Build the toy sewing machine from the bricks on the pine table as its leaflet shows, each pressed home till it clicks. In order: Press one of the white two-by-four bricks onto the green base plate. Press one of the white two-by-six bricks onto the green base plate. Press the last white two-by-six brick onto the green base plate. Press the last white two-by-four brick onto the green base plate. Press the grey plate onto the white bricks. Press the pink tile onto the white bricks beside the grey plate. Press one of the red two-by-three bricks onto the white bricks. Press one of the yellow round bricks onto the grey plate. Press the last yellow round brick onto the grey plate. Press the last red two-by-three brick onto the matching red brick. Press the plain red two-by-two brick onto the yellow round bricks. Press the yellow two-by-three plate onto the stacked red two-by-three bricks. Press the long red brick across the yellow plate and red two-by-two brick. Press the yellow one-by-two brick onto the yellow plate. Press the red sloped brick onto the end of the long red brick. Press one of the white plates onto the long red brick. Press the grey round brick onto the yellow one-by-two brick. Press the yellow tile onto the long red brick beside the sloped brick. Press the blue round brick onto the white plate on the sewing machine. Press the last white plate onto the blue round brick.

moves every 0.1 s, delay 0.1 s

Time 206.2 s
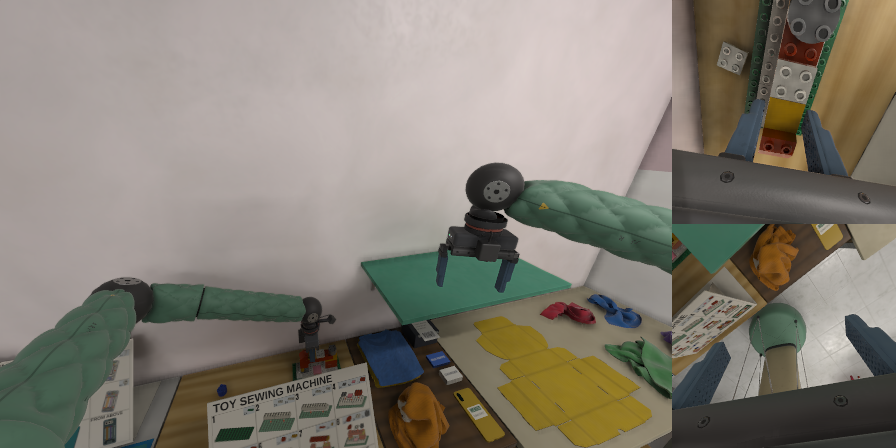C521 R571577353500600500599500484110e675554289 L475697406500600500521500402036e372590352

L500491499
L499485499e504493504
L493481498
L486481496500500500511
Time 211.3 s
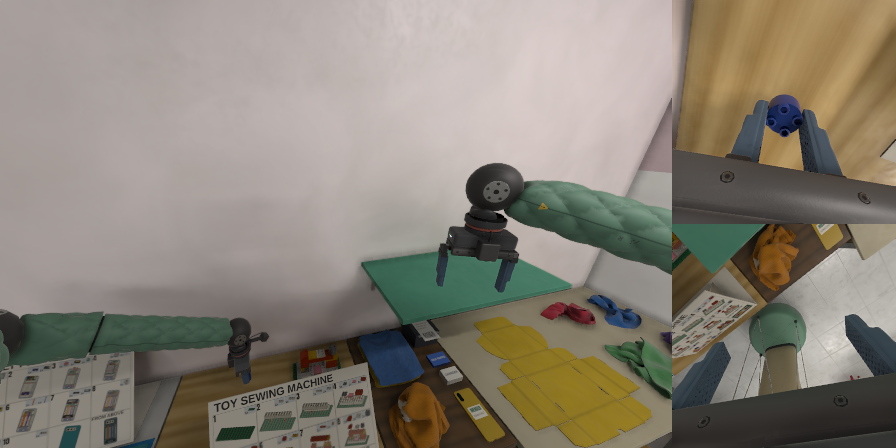C521 R571577353500600500599500484110e675555289 L418706393500600500542500409030e335585320

L551474510500493500500e528500531
L550475510500494500500
L550475510500494500500
L551474511501493500500
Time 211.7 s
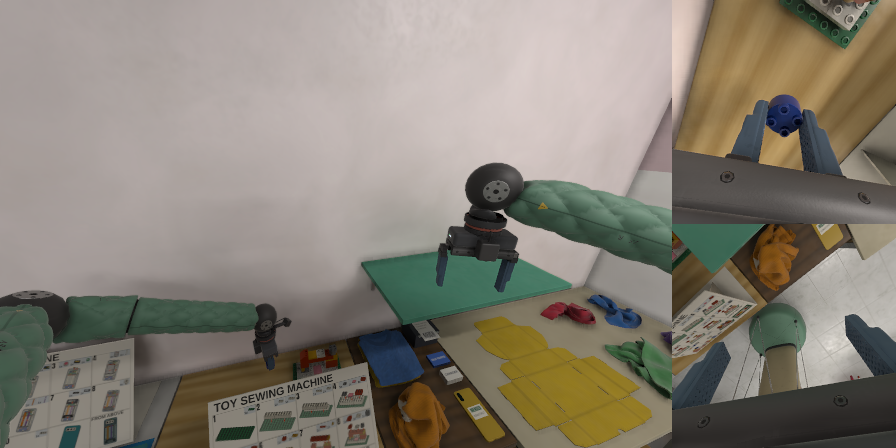C521 R571577353500600500599500484110e675554289 L440695398500600499551500414030e345584332

L550474510501493500500e536499531
L550475510500493500500
L550475510500493500500
L551476510500494500500
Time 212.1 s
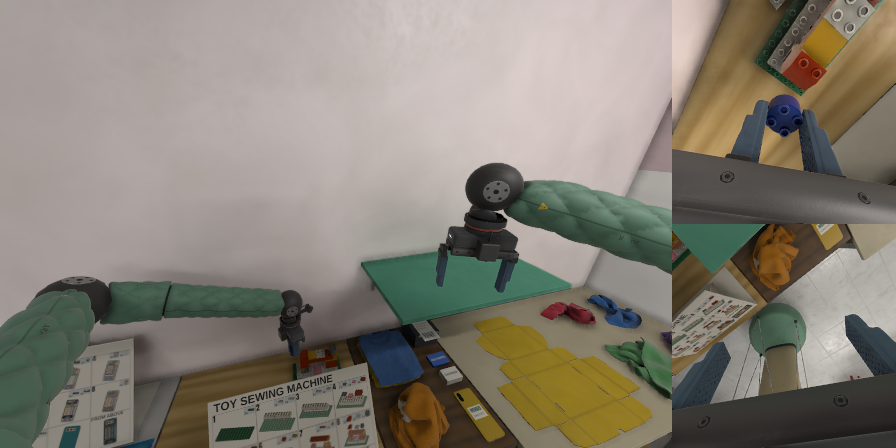C521 R571577353500600500599500484110e675554289 L462685403500600500560500420030e357583343

L545485509500495499500e538501525
L535496507500495499500
L525507505501496500500
L515515503
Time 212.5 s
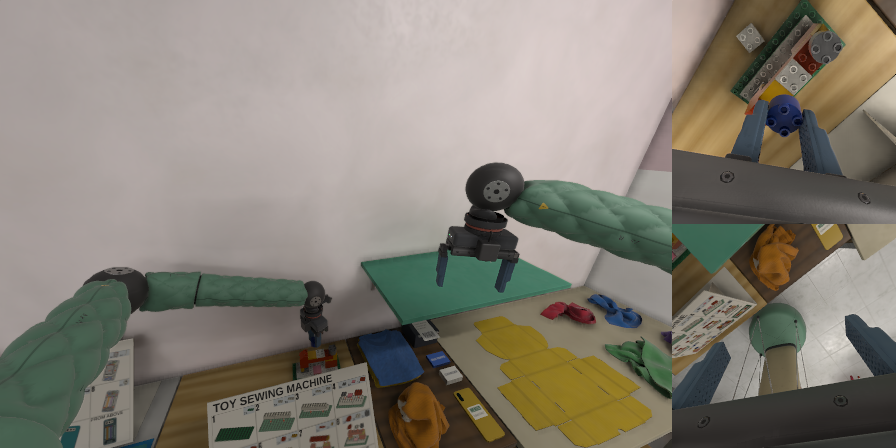C521 R571577353500600500599500484110e674554289 L479680407500600500566500425030e371583352

L507518501500499500500
L502515500
L500508499
hold
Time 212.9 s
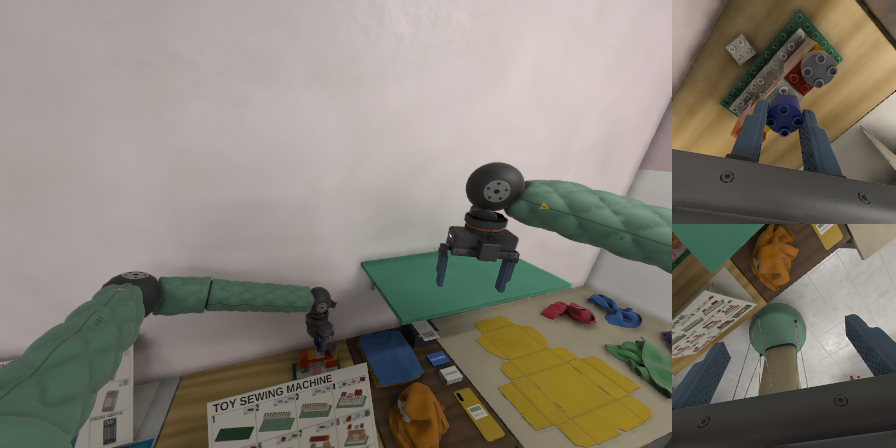C521 R571577353500600500599500484110e674554289 L483688408500600500567500426030e376587355

hold
hold
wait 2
L498499499
hold
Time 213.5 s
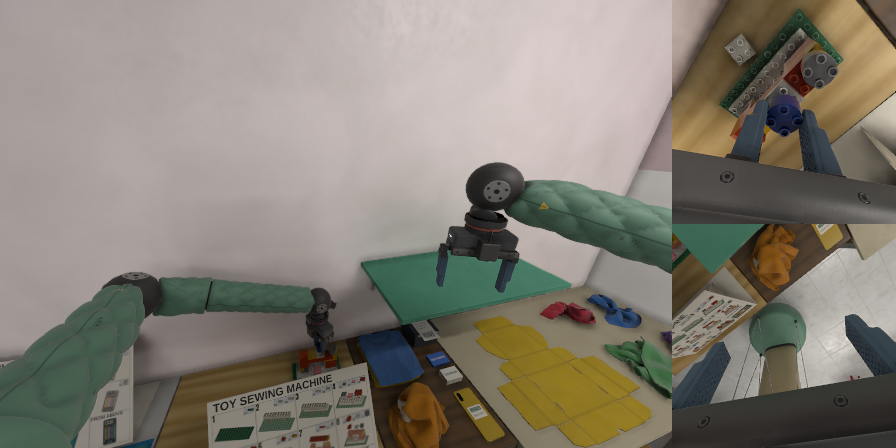C521 R571577353500600500599500484110e674554289 L483688408500600500567500426030e376588355

hold
hold
L500502499
L500505499
L500507499
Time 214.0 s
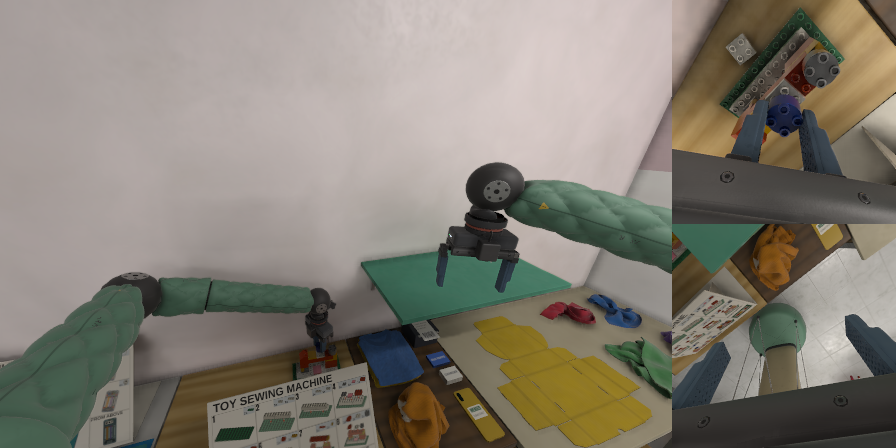C521 R571577353500600500599500484110e675554289 L482689408500600500567500426030e376588355

L499506499
L499504499
L499503499
L499504499
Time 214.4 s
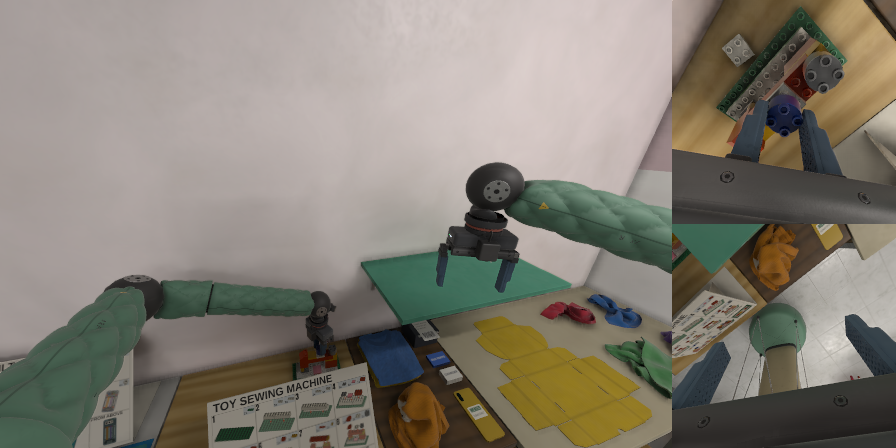C521 R571577353500600500599500484110e674554289 L482692408500600500567500426030e377590355

L499505499
L499507499500501500500
L499509499e510505504
L499507499
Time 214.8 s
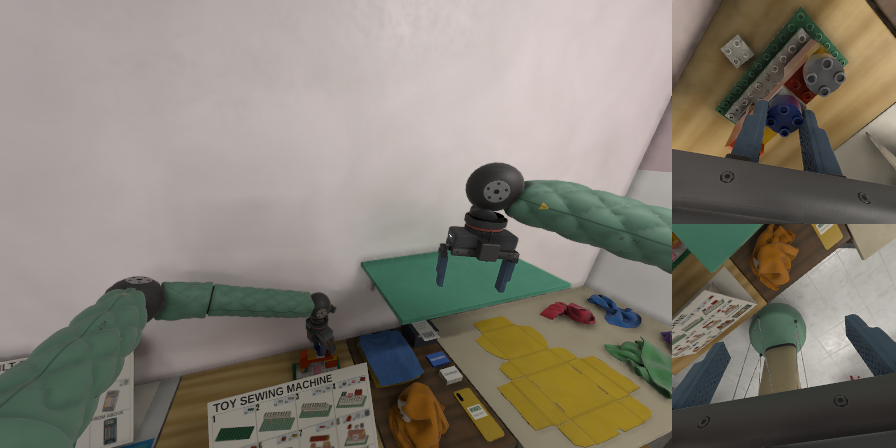C521 R571577353500600500599500484110e675554289 L482693409500600500567500425030e377591355

L499507499
hold
hold
L499503499
L499500499
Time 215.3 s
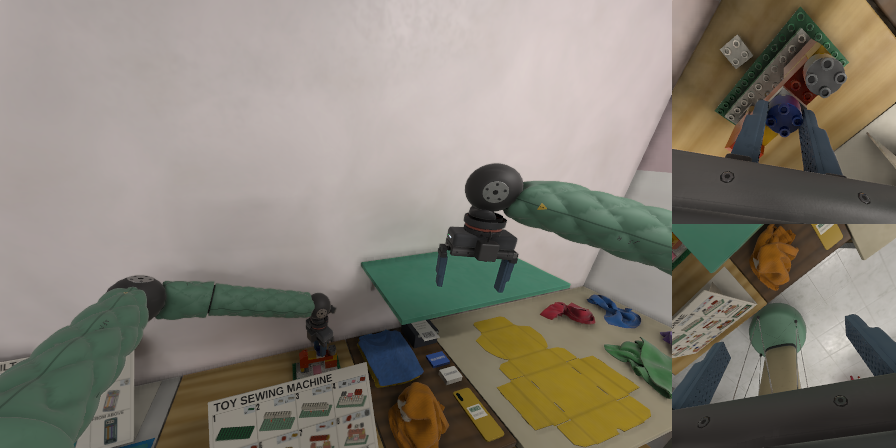C521 R571577353500600500599500484110e674555290 L482694409500600500567500425030e378590356

L499499499
L499499499500500500510
L499499498500500500506
hold
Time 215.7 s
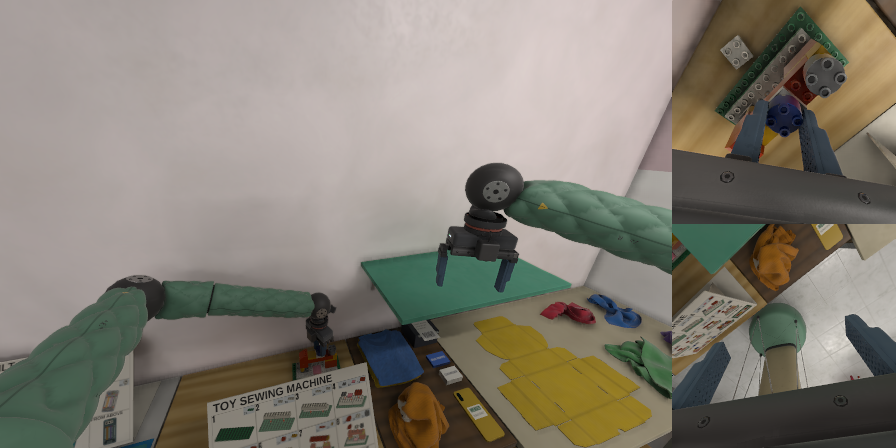C521 R571577353500600500599500484110e674554289 L482693408500600500567500425030e377590355

hold
L500497499
L500491499
L499484500501498500500
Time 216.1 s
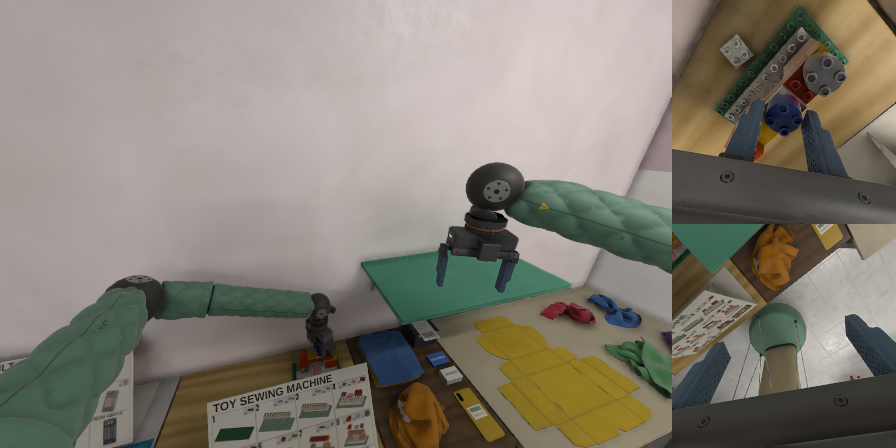C521 R571577353500600500599500484110e675554289 L482694408500600500567500425036e377590355

L497479506502491499500
L495478512503482497500
L492483516504475496500e496499498
L491492519505471496505e499502499
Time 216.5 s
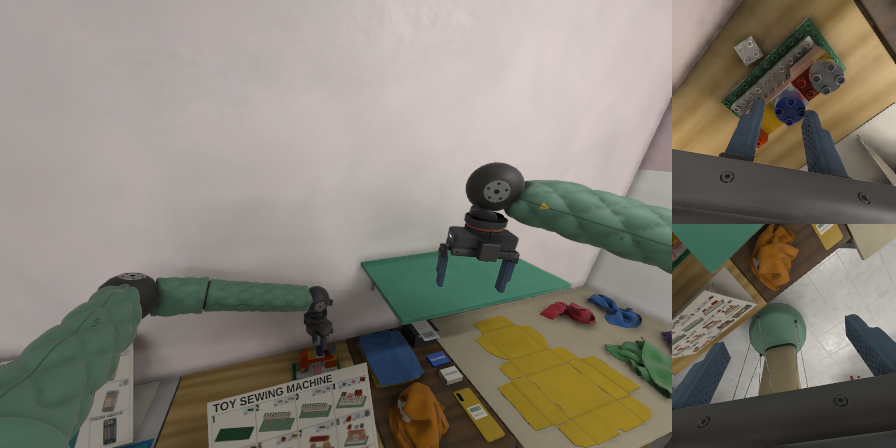C521 R571577353500600500599500484110e674554289 L481686411501600503576501435036e374588354

L490498521506470497500e502506500
L490502521506470498500e505509501
L491509519506472499500e508512502
L492515516505475499500e511514503
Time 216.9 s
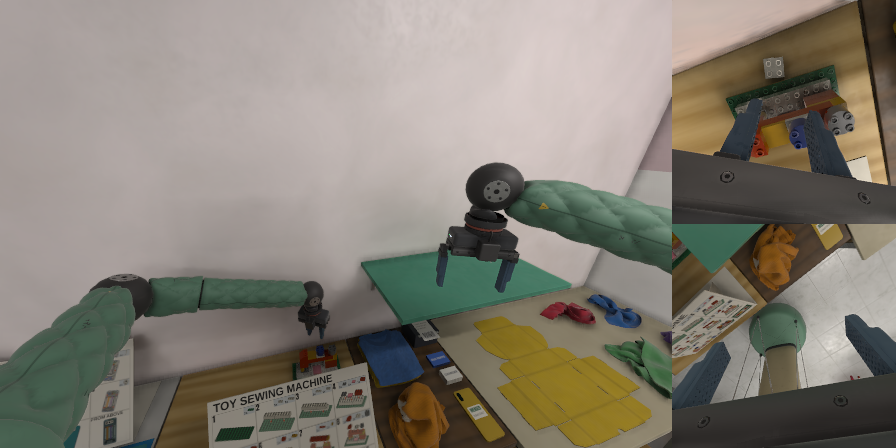C521 R571577353500600500599500484110e675554289 L477685420503599512597500474041e372588352

L495517510504484499500
L497515504502493500500
L499508500501498500500
hold
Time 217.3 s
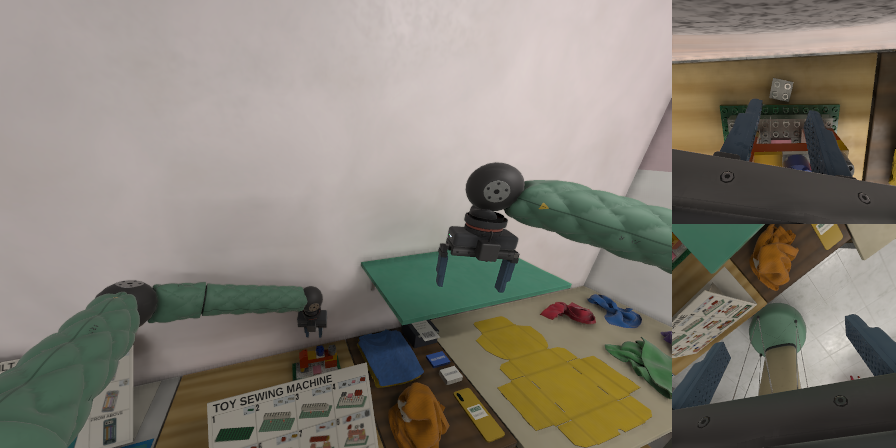C521 R571577353500600500599500484110e675554289 L475692425500599517600500499041e374592352

hold
hold
L499499499
L499501499
L499505499
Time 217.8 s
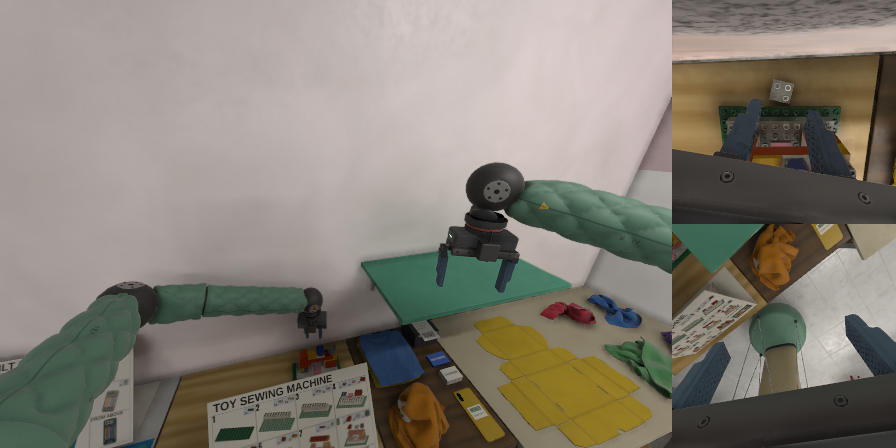C521 R571577353500600500599500484110e675554289 L475693425500598518600500500041e374593352

L500512499
L500519499
L500523499
L500523499e514513504
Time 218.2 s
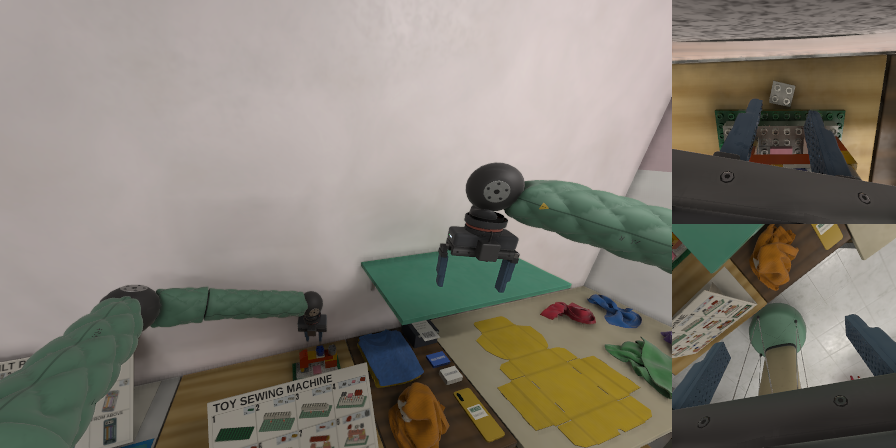C521 R571577353500600500599500484110e675554289 L475698425500598517600500500041e375596352

L499524499
L499524499
L499524498
L500522499
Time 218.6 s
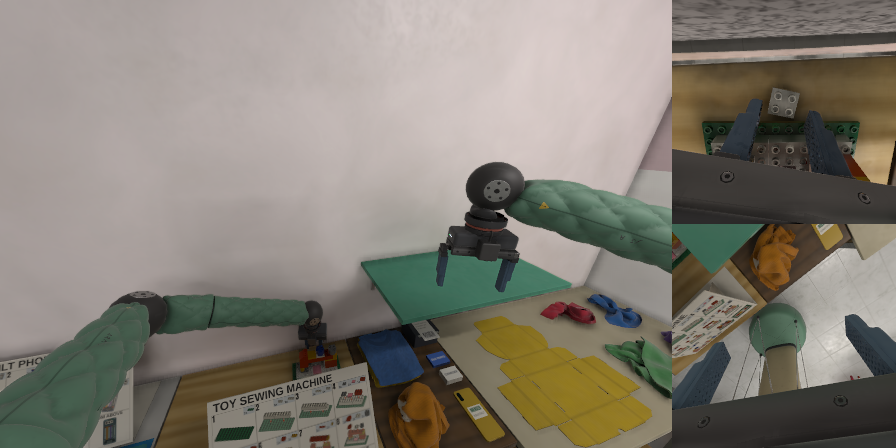C521 R571577353500600500599500484110e674554289 L475709425500598517600500500041e378601352

L499519499
L500513499e513509503
L499508499
hold
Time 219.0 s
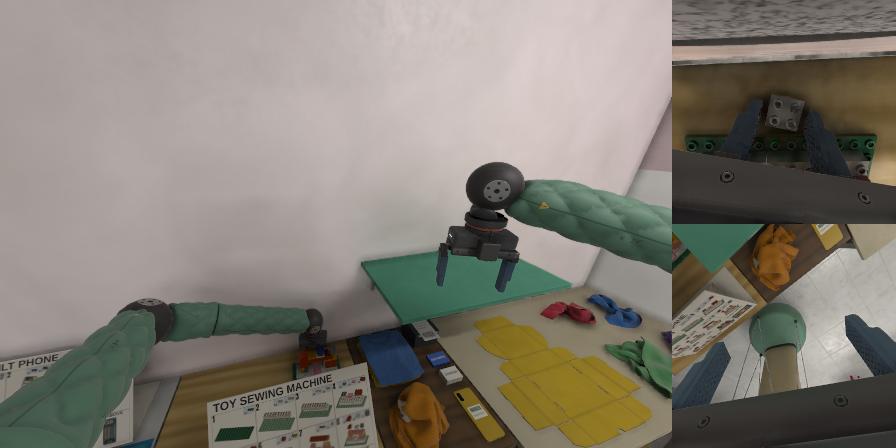C521 R571577353500600500599500484110e675554289 L475718425500598517600500500041e381605352

hold
L500498499500500500476
hold
hold
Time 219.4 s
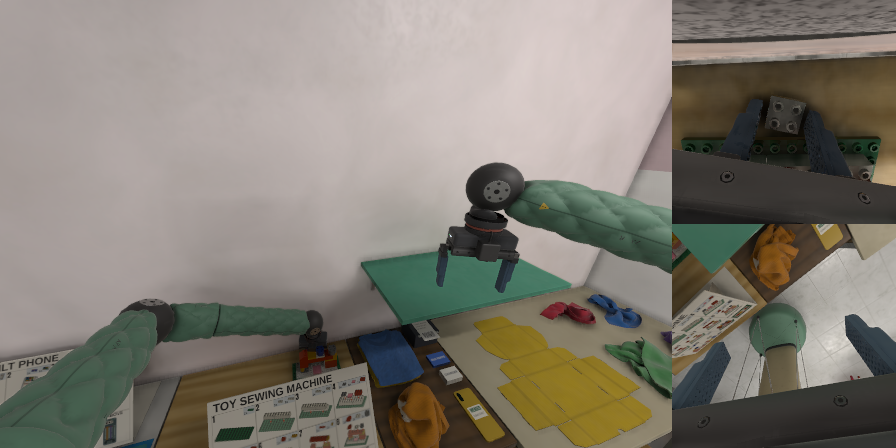C521 R571577353500600500599500484110e675554289 L475719425500598517600500500041e381606352

hold
hold
hold
L499491499
L499481499
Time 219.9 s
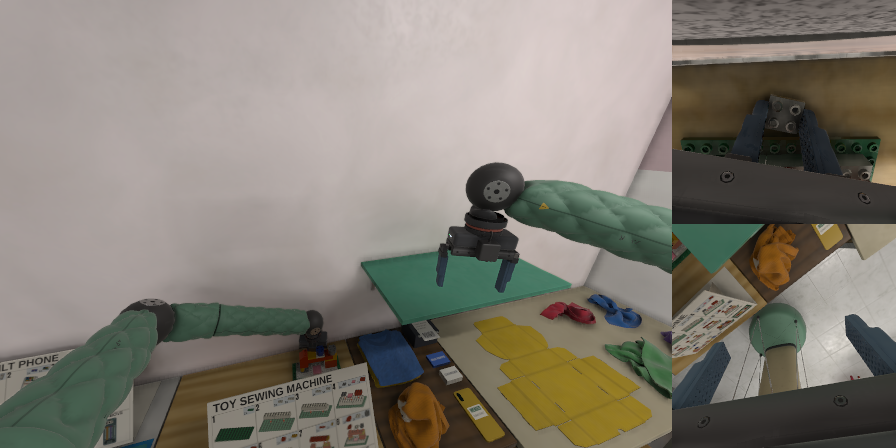C521 R571577353500600500599500484110e675554289 L475719425500598517600500500030e381606352

L499466499
L499454499e495481504
L501445497500499500500e494476504
L502445493500498500500e494478503
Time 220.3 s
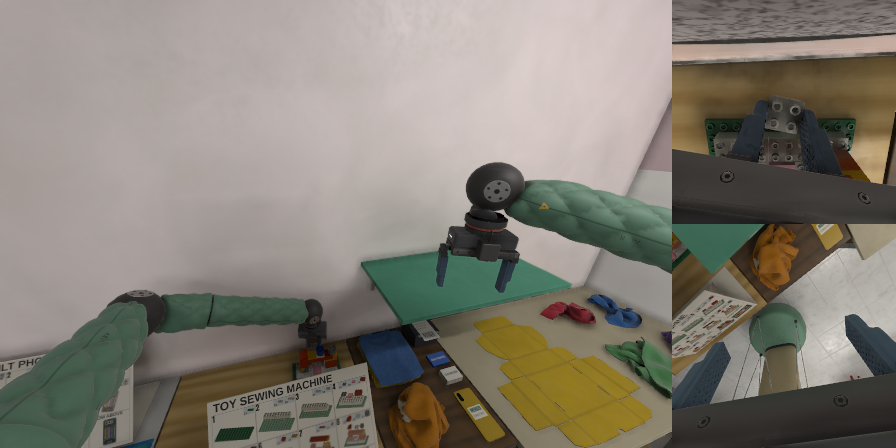C521 R571577353500600500599500484110e675554289 L475703425500598518600500500030e377599352

L506452485499495500500e496484502
L510463476499492500500e500489503
L513481469500489500500
L514496466500488500500
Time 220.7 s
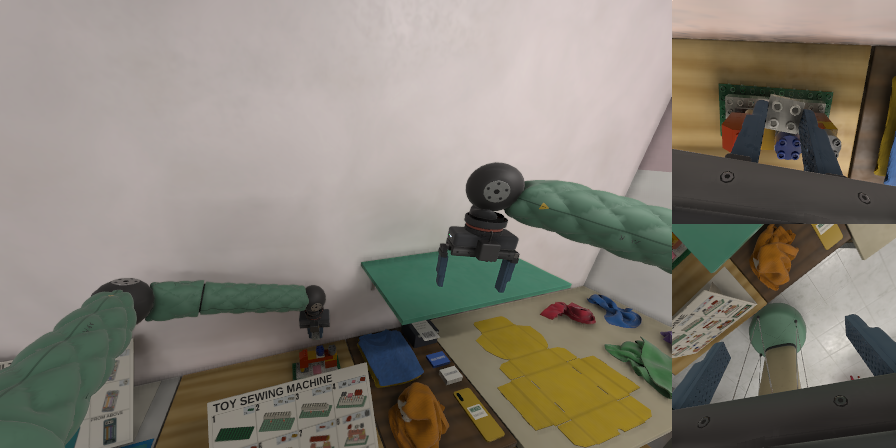C521 R571577353500600500599500484110e675554289 L478684418498598518600500509030e373590352

L510507475500491500500
L505509485500495500500
L502505493
hold
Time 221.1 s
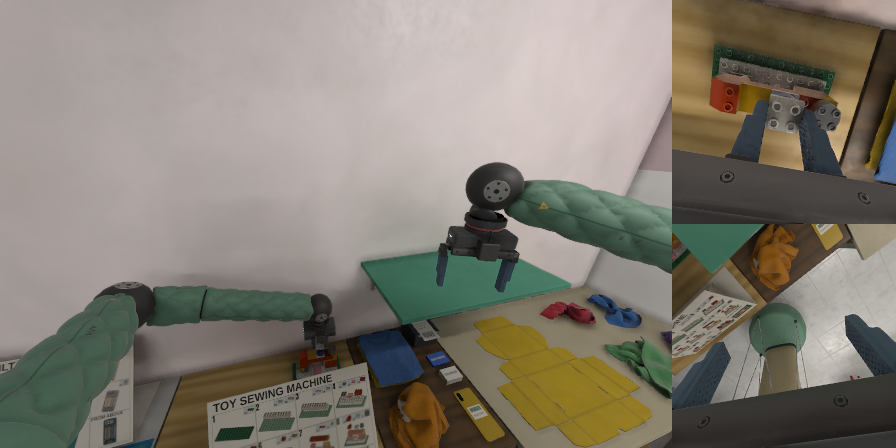C521 R571577353500600500599500484110e674554289 L482687409496598517598500520030e373593352

hold
L499501499
L499503499
L499503499
L500503499
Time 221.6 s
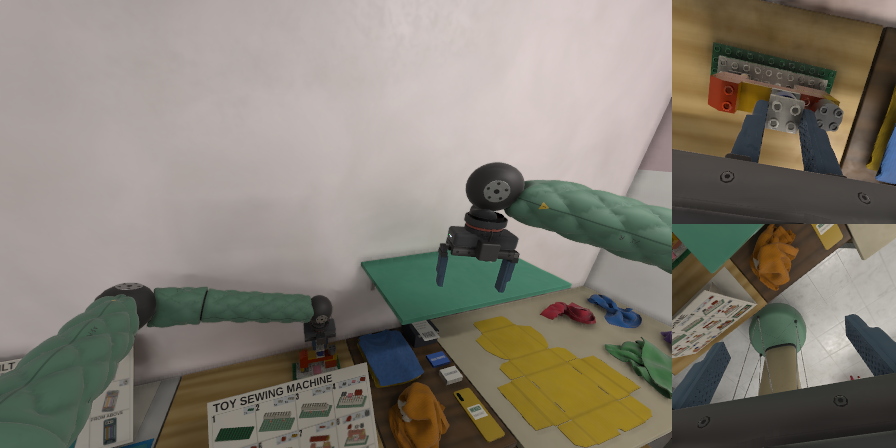C521 R571577353500600500599500484110e675554289 L482688409496598517598500520030e373594352

L500504499
L499506499
L499508499
L499510499e509504504
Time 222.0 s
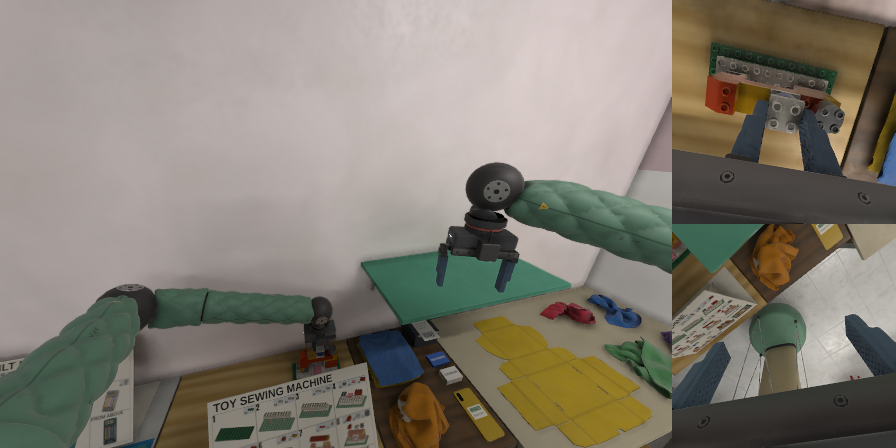C521 R571577353500600500599500484110e675554289 L482690409496598517598500520030e374595352

Le508505503
hold
hold
hold
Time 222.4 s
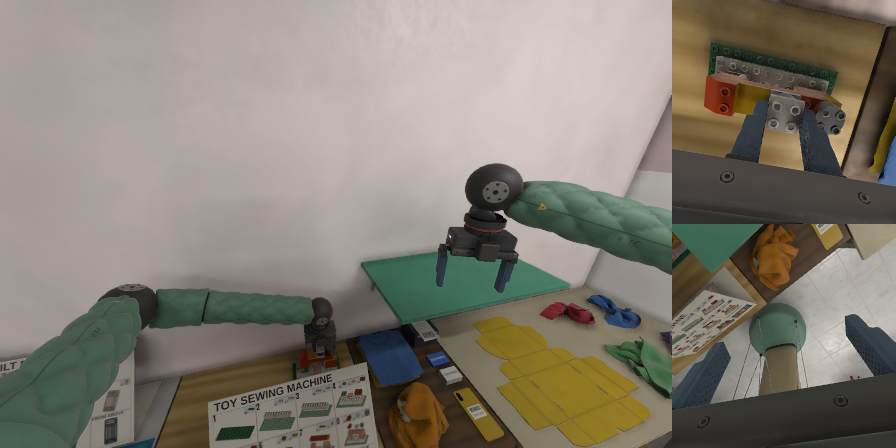C521 R571577353500600500599500484110e674555290 L483690410496598517598500520030e374595353

L499504499
L499500499
L499499499
L499499499500499500510
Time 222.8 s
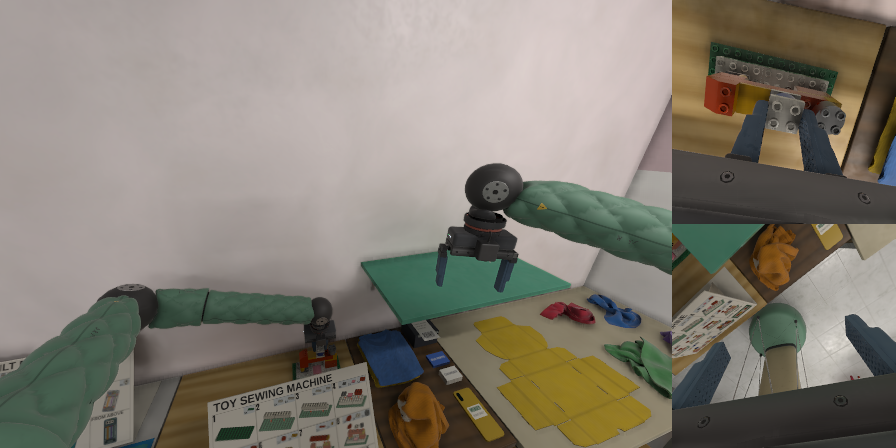C521 R571577353500600500599500484110e674555289 L482690409496598517598500520030e374594352

L499499498500500500506
L499499498500500500500
hold
L500497499
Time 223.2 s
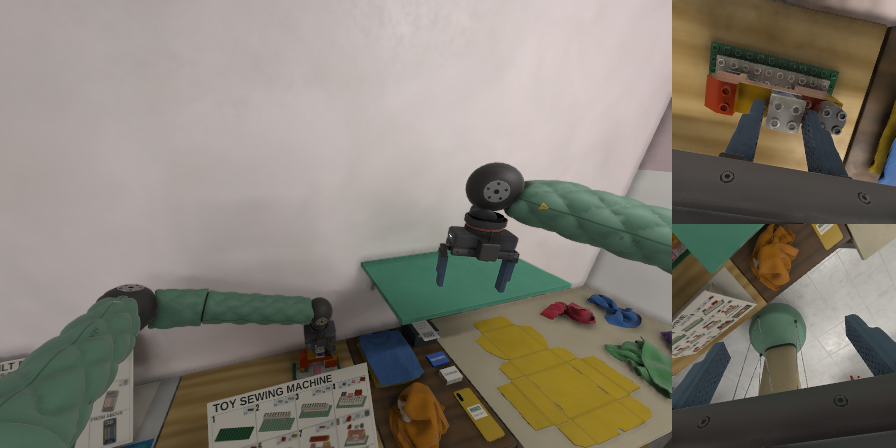C521 R571577353500600500599500484110e674554289 L482690408496598517598500521036e374594352

L500493499
L500488499
L498485495499500500500
L496481489498500500540e498492501
